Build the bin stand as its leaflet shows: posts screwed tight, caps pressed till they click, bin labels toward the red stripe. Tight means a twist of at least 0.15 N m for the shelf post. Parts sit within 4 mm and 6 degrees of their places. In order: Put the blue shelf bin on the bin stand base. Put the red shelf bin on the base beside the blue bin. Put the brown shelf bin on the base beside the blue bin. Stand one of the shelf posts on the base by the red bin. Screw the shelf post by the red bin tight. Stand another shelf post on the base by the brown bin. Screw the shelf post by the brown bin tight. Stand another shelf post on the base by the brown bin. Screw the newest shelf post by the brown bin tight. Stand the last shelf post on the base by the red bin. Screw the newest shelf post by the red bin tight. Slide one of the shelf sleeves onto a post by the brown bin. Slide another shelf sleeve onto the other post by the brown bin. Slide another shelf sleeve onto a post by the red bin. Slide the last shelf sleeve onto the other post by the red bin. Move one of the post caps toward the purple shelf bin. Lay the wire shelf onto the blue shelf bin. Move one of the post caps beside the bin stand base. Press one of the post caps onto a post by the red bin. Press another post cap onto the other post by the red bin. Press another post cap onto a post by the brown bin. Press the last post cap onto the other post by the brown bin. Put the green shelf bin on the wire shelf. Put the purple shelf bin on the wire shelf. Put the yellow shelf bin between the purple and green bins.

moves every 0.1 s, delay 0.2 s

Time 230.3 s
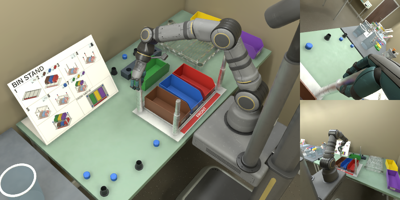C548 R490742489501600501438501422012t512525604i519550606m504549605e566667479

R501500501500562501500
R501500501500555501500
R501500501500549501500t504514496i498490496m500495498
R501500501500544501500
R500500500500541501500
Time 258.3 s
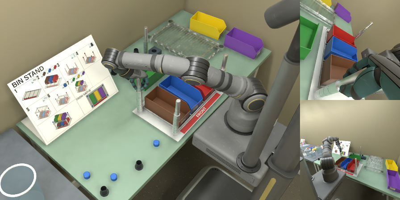C548 R490742489499600501597500524011t512525604i518550606m503548605e540689456

R500499500500497500500t502507498i499493497m500499499
R500499501500491500500t500501500i499499500m499500500
R500500501500482500500t500499500i499501500m499501500
R500500501500471500500t500498500i500501500m500501500
R500500501500460500500t500498500i500501500m500502500
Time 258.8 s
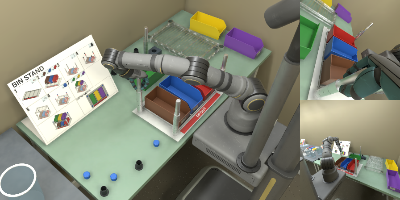C548 R490742489500600500596500528013t512525604i518551606m503549606e540689456

R500499501500448500500t500497500i500502500m500503500
R501499501500440499500t500493500i500510499m500511500
R501499500501435499500m501512499
R501499500501433499500t500496500i500507499m501508499
R501499500501432500500m501503500
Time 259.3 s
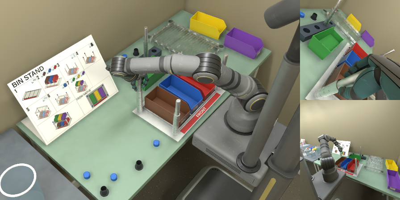C548 R490743489500600500564500577024t512520604i518557606m503556606e548679449

R500500500500431500500
R500500499500431500500
R500500499500432500500
R501500499500432500500
R500501500500441500500
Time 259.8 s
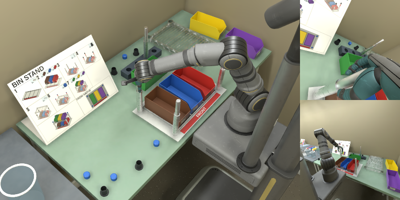C548 R490743489500600500478500597032t512517604i518562605m504562605e567664450

R499505502500461501500
R497508503500480501500
R497509504
R497508503
hold
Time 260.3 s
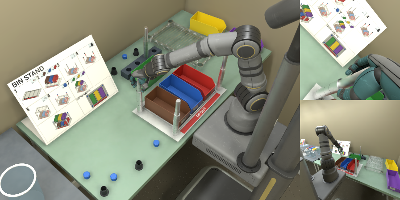C548 R490744489500600501426500567032t512517604i518562605m504561605e577659457

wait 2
Rt500503500i500498500m500497500
Rt500506500i500496500m500495500
Ri500496500m500495500
Rt500505500i500496500m500495500
Rt500499500i500496500m500495500
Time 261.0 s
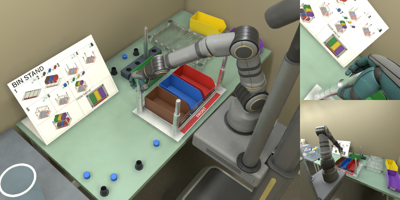C548 R489746490500600501425500566028t512519604i518560605m504559605e576659457

Ri500496500m500495500
Ri500496500m500495500
Ri500495500m500495500
Ri500495500m500494500
Ri500495500m500494500
